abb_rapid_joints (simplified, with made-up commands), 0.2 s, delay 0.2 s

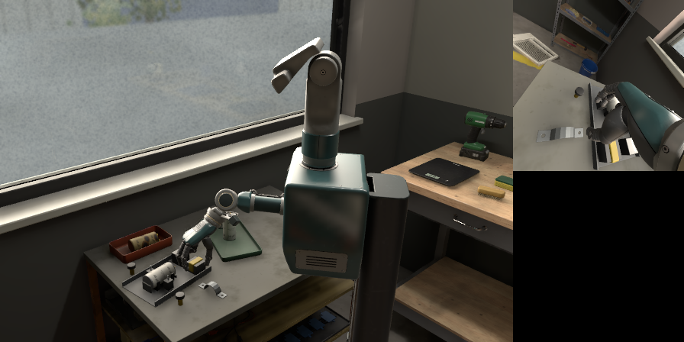R joints -15 44 11 106 72 -61 -37, 416 -306 913, 2 11 -99, 81 58 8, 53, tips 15 13 124, 24 81 125, 6 81 125, -10 40 66, -22 39 59. Torso joints 832. Base. Camera 31 973 1800, 14 -91 -39, -99 -16 1
MoveAbsJ [-15.4,43.7,10.6,106.3,72.0,-60.9,-36.6], v10, fine, tool0;
g_MoveTo 53.2;
Set_thumb [15.1,12.8,124.0];
Set_index [24.4,81.0,124.7];
Set_middle [5.8,81.0,125.1];
Set_ring [-9.8,40.3,66.1];
Set_little [-21.6,39.2,59.5];
Set_torso [832.3];
Set_base [0.0,0.0,0.0];

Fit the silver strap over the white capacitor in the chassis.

MoveAbsJ [-17.5,49.5,6.8,106.3,80.2,-67.1,-59.1], v150, fine, tool0;
Set_thumb [15.3,12.9,124.0];
Set_middle [5.8,81.7,125.1];
Set_ring [-9.8,40.3,65.8];
Set_little [-21.3,39.1,59.0];
